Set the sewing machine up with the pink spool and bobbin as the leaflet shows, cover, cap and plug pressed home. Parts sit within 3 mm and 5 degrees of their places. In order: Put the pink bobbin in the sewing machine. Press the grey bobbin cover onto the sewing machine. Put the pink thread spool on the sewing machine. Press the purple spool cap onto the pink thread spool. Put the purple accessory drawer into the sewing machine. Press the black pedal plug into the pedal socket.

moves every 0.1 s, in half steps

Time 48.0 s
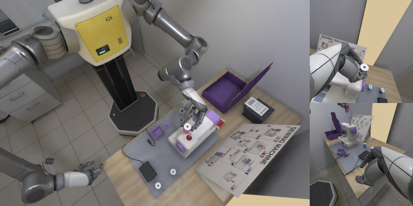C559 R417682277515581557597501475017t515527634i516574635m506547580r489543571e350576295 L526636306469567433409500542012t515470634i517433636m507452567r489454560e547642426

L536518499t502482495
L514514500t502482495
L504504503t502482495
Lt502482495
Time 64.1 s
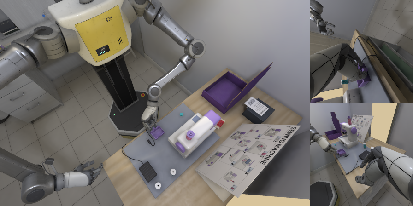C559 R417682277515581557597501475017t515527634i516574635m506547580r489543571e350577295 L481713336534584458578500563010t516468634i516429635m507453580r489457571e545647430

L505510497t500496500i500504500
L502506500t501496500i501505500
Lt501496500i501505500
Lt501496500i501505500
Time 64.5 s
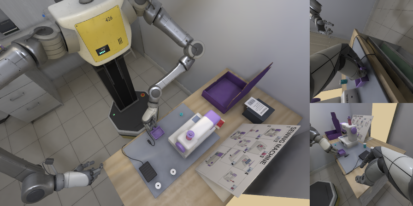C559 R417682277515581557597500475017t515527634i516574635m506547580r489543571e350577295 L482715335534584458577500563003t516463634i517434635m507453580r489457571e544648430

Lt501496500i500505500
Lt500499500i500501500
L502496502t501487495i502513495m500500498r500500499
L505486505t503474489i505525489m500500496r500500497e507484493
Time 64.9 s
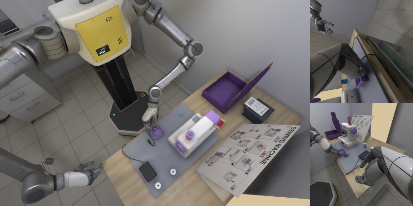C559 R417682277515581557597500475017t515527634i516574635m506547580r489543571e350577295 L482715335534584458577500563000t517461634i517437635m507453580r489457571e545648430

L511474510498498498500t504467483i506532483r500500497
L533470525495494495500t504468484m500500497r500500497
L559474542493490493500t504468484i507532483m500500497r500500497
L575486555491488491500t503468485m500500497r500500497
